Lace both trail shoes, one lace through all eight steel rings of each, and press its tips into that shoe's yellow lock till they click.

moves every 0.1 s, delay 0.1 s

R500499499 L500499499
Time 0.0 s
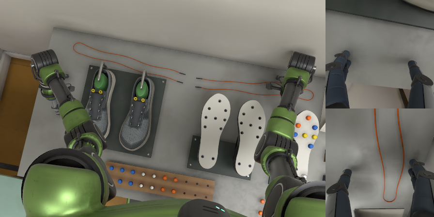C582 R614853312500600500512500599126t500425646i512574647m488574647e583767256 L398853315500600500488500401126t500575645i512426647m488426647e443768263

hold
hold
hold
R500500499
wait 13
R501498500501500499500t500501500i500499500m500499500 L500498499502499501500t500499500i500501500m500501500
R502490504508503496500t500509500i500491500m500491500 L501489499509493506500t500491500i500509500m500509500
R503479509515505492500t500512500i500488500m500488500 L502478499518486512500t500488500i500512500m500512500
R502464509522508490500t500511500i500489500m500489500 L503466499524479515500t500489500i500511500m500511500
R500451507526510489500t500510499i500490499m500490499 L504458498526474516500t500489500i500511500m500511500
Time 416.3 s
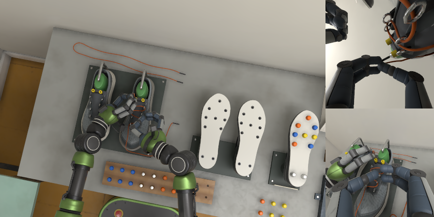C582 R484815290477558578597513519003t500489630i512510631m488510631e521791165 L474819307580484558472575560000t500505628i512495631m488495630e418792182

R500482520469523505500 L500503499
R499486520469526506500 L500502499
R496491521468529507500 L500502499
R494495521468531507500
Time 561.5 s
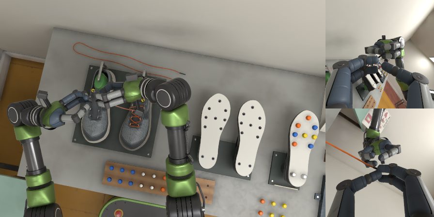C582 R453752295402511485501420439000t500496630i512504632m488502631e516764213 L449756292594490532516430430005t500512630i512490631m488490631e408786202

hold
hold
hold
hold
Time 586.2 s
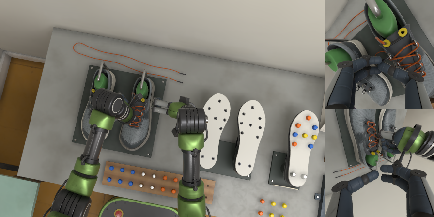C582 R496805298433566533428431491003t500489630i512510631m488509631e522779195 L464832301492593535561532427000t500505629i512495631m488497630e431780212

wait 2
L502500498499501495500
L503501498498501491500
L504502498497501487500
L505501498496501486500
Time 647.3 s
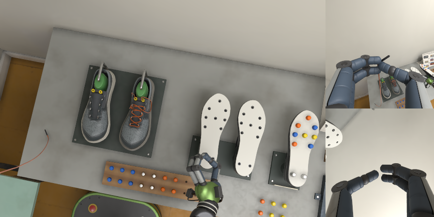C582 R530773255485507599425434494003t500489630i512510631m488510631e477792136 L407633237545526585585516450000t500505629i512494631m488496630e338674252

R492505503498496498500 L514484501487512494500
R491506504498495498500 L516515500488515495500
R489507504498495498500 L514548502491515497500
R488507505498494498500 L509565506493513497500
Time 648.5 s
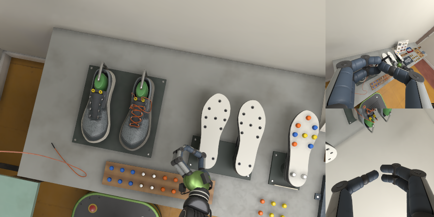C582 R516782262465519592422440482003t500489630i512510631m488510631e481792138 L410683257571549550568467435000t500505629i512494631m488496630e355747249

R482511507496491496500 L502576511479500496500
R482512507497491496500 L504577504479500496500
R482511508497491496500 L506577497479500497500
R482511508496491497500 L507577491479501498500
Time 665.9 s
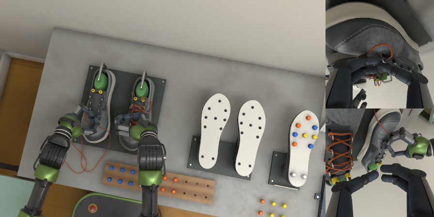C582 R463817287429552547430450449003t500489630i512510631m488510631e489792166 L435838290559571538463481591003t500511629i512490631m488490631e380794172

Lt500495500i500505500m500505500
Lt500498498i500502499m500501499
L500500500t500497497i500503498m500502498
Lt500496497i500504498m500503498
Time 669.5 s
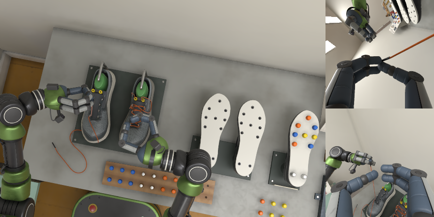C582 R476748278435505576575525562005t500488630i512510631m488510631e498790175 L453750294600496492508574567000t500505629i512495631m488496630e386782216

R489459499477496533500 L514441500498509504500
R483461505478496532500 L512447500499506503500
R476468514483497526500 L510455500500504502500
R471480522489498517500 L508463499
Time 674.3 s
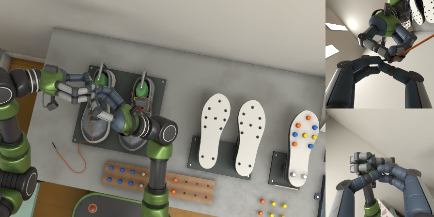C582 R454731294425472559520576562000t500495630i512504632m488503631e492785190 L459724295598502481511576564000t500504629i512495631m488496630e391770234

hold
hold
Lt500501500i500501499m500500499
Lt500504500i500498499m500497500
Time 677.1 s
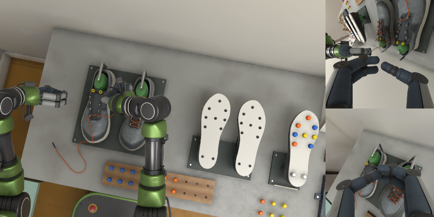C582 R459805308474585547593509534000t500495630i512504632m488503631e488778203 L419794303578562509442567546003t500511629i512491630m488491630e382785211

R488551469488496466500 L485560502492495516500
R486549463489495466500 L487553501493496514500
R482545467491496472500 L490543501495496512500
R479543474493497478500 L492533501496497510500
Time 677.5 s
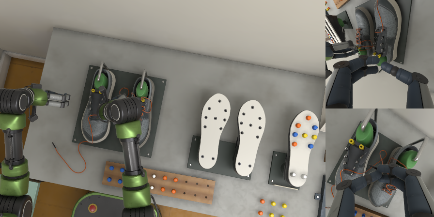C582 R456823297509594534589477540000t500495630i512504632m488503631e480779200 L414815304566575506428560536003t500511629i512491630m488491630e384785210

R479535486495498487500 L495520500
R481528495 L498510500
R488516500
hold
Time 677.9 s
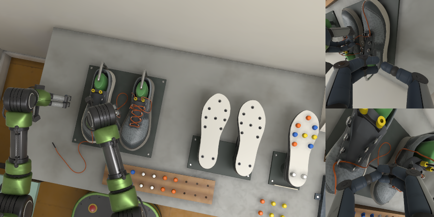C582 R449835293523593530583466543000t500495630i512504632m488503631e475778201 L412823304560580506424555533003t500511629i512491630m488491630e384785211

R499501499
hold
hold
hold
hold
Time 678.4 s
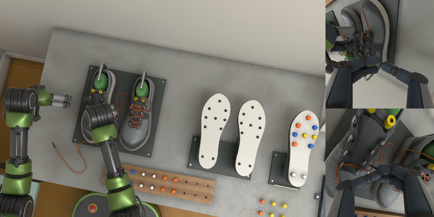C582 R449836293523593530584466543000t500495630i512504632m488503631e475778201 L412823304560580506423555533003t500511629i512491630m488491630e384785211

hold
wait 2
R499499499499503504500
R498499498497505508500
R497499499
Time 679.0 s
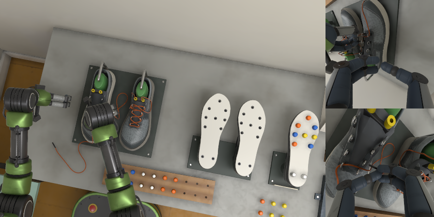C582 R448836293521594529585468542000t500495630i512504632m488503631e475778201 L412823304560580506423555533003t500511629i512491630m488491630e384785211

R496499500
R494499501
R493499500
hold
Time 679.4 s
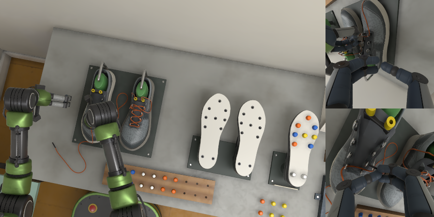C582 R446836293517595526588473540000t500495630i512504632m488503631e475777202 L412823304560580506423555533003t500511629i512491630m488491630e384785211

R498500499
hold
hold
hold
R499500499501499505500
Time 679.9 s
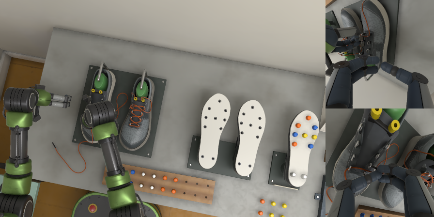C582 R446837293517595526587473540000t500495630i512504632m488503631e474777202 L412823304560580506423555533003t500511629i512491630m488491630e384785211

R498500500501498509500
R497501500502497513500
R497501501502497515500
R496501500503497516500
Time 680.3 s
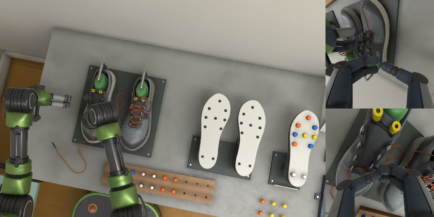C582 R444837294507596527589482542000t500495630i512504632m488503631e477778201 L412823304560580506424555533003t500511629i512491630m488491630e384785211

R496500501503497516500
R496500500503497515500
R496500500503497514500
R497500499502498510500
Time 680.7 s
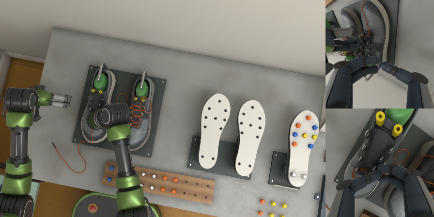C582 R442837294488595530589497545000t500496630i512504632m488503631e480780200 L412823304560580506423555533003t500511629i512491630m488491630e384785211

R498499500i500496497
Rt500501498i500498497m500499498 L500499499
Rt500497499i500502498m500503499
Rt500494500i500505498m500506499
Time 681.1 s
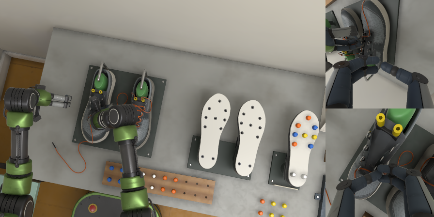C582 R442837294481593531589503546000t500496629i512505632m488503631e481780199 L412823304560580506423555533003t500511629i512491630m488491630e384785211

Rt500493501i500505499m500506500
Rt500493502i500505500
Rt500493503i500502501
Rt500493503
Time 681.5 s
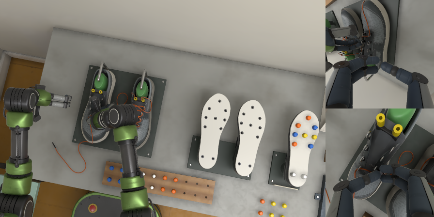C582 R442837294481593531589503546000t500492628i512510630m488509630e481780199 L412823304560580506423555533003t500511629i512491630m488491630e384785211

hold
R498500500t500494503
R498499499t500495503
R500491497501499499500
R502483494504497497500
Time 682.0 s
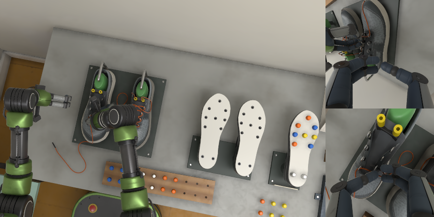C582 R442837294481593531589503546006t500487630i512510631m488509631e481780199 L412823304560580506423555533003t500511629i512491630m488491630e384785211

R502482492515490492500t500501501
R501486492527483485500t500503499
R499493493535476480500t500504498
R498496495537472476500
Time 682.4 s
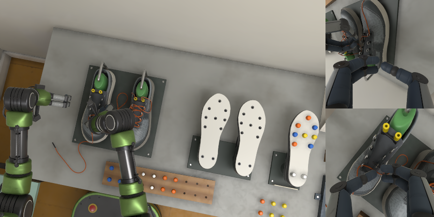C582 R442832292485587547581483556006t500487631i512510631m488510631e481785189 L412823304560580506423555533003t500511629i512491630m488491630e384785211

R498499497535470474500
R498500498532469472500
R498501498529468470500
R498500498527467468500
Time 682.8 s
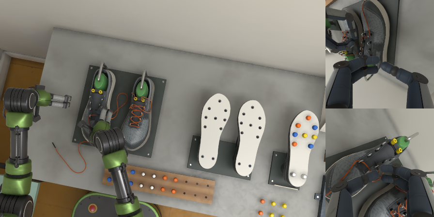C582 R442831292486565574547438563004t500489629i512510631m488510631e481789178 L412823304560580506424555533003t500511629i512491630m488491630e384785211

R498500498525466467500
R499500499522466466500
R499499499520465465500
R499499500518466463500
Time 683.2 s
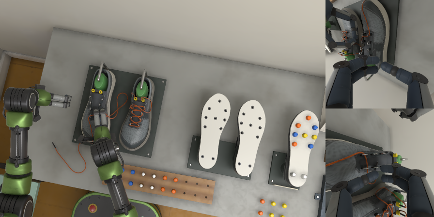C582 R441831292476549584493413549004t500489629i512510631m488510631e481791172 L412823304560580506423555533003t500511629i512491630m488491630e384785211

R498499500516466462500
R498499500514467461500
R499498500512467461500
R499498500511467460500
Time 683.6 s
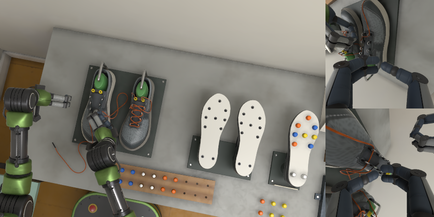C582 R440831293463546580441421518004t500489629i512510631m488510631e481791170 L412823304560580506423555533003t500511629i512491630m488491630e384785211

R498498500509468459500
R498498500508469458500
R497497500507470457500
R497498500506472457500
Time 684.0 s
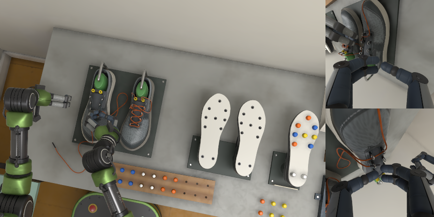C582 R439830293458557571411459481004t500489629i512510631m488510631e480791170 L412823304560580506423555533003t500511629i512491630m488491630e384785211

R496500502505476462500
R496503505503481469500
R497502504502488481500
hold
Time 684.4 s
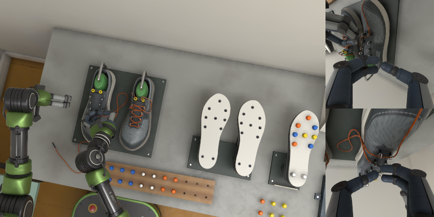C582 R438831294467570564411500454004t500489629i512510631m488510631e478790173 L412823304560580506423555533003t500511629i512491630m488491630e384785211

hold
R500500499
hold
hold
R499503501500501500500
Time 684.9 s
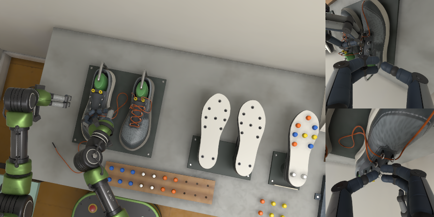C582 R438831294469571563413504452004t500489629i512510631m488510631e478790173 L412823304560580506423555533003t500511629i512491630m488491630e384785211

R498506504
R497508506
R497507506
R498505504
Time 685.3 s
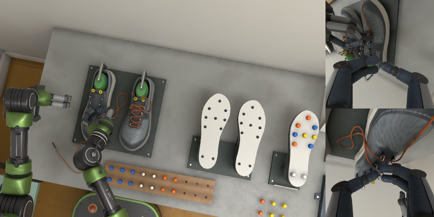C582 R437834296469571564412505452003t500489629i512510631m488510631e477790175 L412823304560580506423555533003t500511629i512491630m488491630e384785211

R499503501t500500501
hold
hold
Rt500503501i500495500m500496500
Rt500504500m500495500
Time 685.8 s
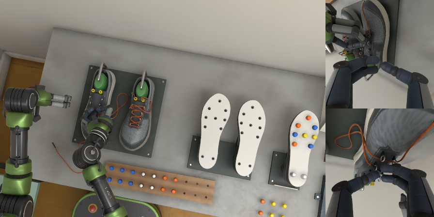C582 R436834297469571564412505452003t500490629i512510631m488510631e476789176 L412823304560580506423555533003t500511629i512491630m488491630e384785211

Rt500505500i500495499m500495500
Rt500502499i500498499m500499499
Rt500504498i500497498m500498498
Rt500504498i500496498m500497498
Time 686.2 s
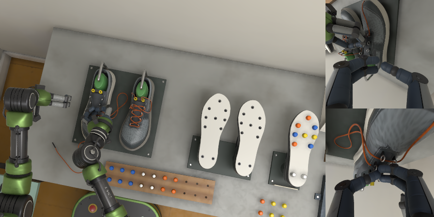C582 R436834297469571564412505452000t500494629i512505631m488505630e476789176 L412823304560580506423555533003t500511629i512491630m488491630e384785211

hold
Rt500502499i500498499m500498500
hold
Rt500501500m500499500
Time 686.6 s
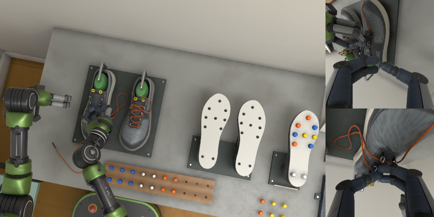C582 R436835297469571564412505452000t500496628i512504631m488504630e476790176 L412823304560580506423555533003t500511629i512491630m488491630e384785211

hold
hold
R496498498501495499500 L492493500498489491500t500501500i500499500m500499500
R490496498502491500500 L483487501497477481500
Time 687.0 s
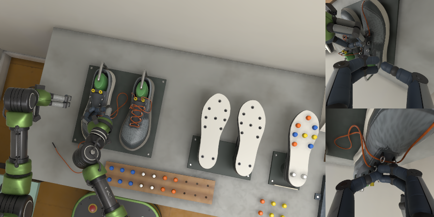C582 R436835297469571563412505452000t500496628i512504631m488505630e476790176 L412823304560580506424556533003t500511629i512491630m488491630e384785210

R484492496502492504500 L474482502496468474500
R480487495502496511500 L472481502495466471500
R483484496502500519500 L473480502495466470500
R488482498503501526500 L475480501494466470500
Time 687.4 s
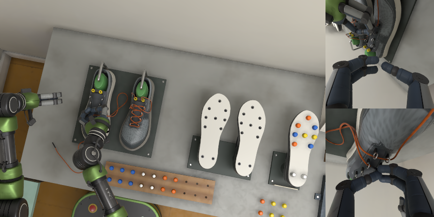C582 R430832296460567562416500446000t500496628i512505631m488505630e477790174 L404817306575560527437578504005t500512629i512490630m488490630e378788204

R492479500503502530500 L477478500494466470500
R494475501503502532500 L480477499493467469500
R495471501502502532500 L483476497492468468500
R497467502502501532500 L485474496491469467500
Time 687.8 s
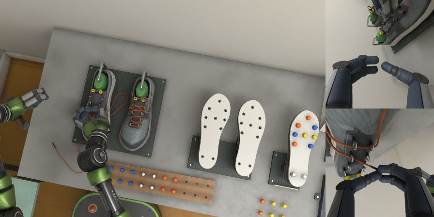C582 R427824296441548565420472447000t500496628i512505631m488505630e480791171 L396809307576534555473594479005t500512629i512490630m488490630e375791195

R499464502502500531500 L488472494490471466500
R503460503501499531500 L492470492489472465500
R507453504500496531500 L497468490489474464500
R510446506499493529500 L500466488488476463500
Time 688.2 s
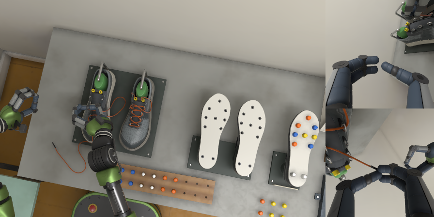C582 R426811297428523565435445447000t500496628i512505631m488505630e483792170 L392799305562514577521592467005t500512629i512490630m488490630e377793185

R508440507497488524500 L503464487486480461500
R502437507496483517500 L505462486484485460500
R494436506495479510500 L505461485483489459500
R488435505495476504500 L505461485482492459500
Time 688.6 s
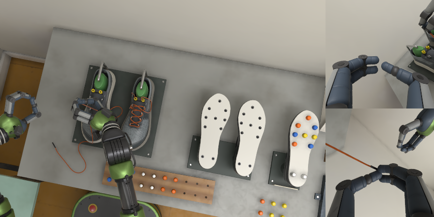C582 R427791300416505553460428443000t500496628i512505631m488505630e484790178 L392786301546503589567565464005t500512629i512490630m488490630e379794177

R485435505495474501500 L505460485480496459500
R484435505494474500500 L505460485479499459500
R483435505494475500500 L505459484479502460500
R484435505495476500500 L505459485478505460500
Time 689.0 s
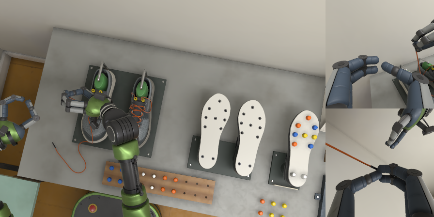C582 R422769301404505526479424439000t500496628i512505631m488505630e483781198 L394773297542503591589516458005t500512629i512490630m488490630e380794174

R484437505496479500500 L504459485478509461500
R485439504496482500500 L504458485477512462500
R486445503497486500500 L504459485477516464500
R488452502498490500500 L504460486477519466500
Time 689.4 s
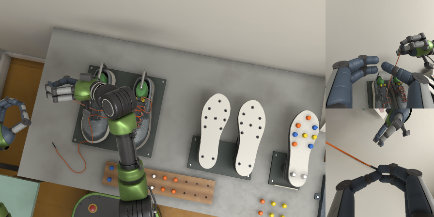C582 R416748303400506502494420440000t500496628i512505631m488505630e480767216 L396759292552505585580464453005t500512629i512490630m488490630e378794177

R491461502 L507461490477522467500
R493470501499497500500 L513464495478524470500
R497484500 L524472506483519478500
R500496499 L534481517490513486500
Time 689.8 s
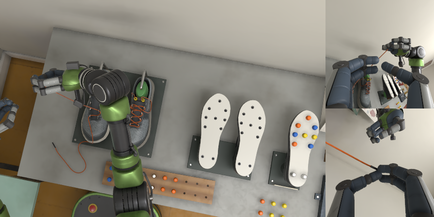C582 R413735303400506495498419441000t500496628i512505631m488505630e479760222 L399746289574501568546426451005t500512629i512490630m488490630e376792186

L537490522
L532495520
R502500498 L520499512
L509499505500500500500
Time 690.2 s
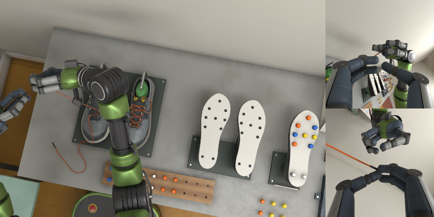C582 R413735304400506494498419441000t500496628i512505631m488505630e479761222 L410742296579498562535419453005t500512629i512490630m488490630e376791193

hold
L501499498
hold
hold
